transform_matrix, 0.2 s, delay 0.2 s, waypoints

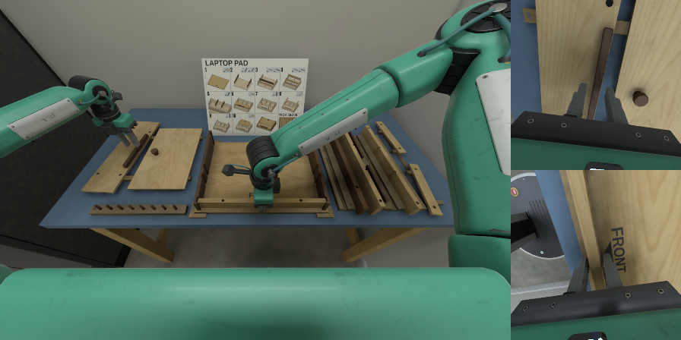R 380 -19 23, 0 0 -100, 100 0 0, 24. L 620 479 49, 0 0 -100, -7 -100 0, 29. Base. Head 0 52. Camera 131 2 504, 62 0 -79, 0 -100 0
right matrix: 0.002 1.000 0.000 0.380 1.000 -0.002 -0.003 -0.019 -0.003 0.000 -1.000 0.023; gripper: 0.024
left matrix: 0.998 -0.066 0.000 0.620 -0.066 -0.998 0.000 0.479 0.000 0.000 -1.000 0.049; gripper: 0.029
base: 0.000 0.000 0.000
head: -0.001 0.901

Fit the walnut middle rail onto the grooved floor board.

right matrix: 0.002 1.000 0.002 0.380 1.000 -0.002 -0.001 -0.020 -0.001 0.002 -1.000 0.033
left matrix: 0.998 -0.066 0.000 0.620 -0.066 -0.998 0.000 0.480 0.000 0.000 -1.000 0.049
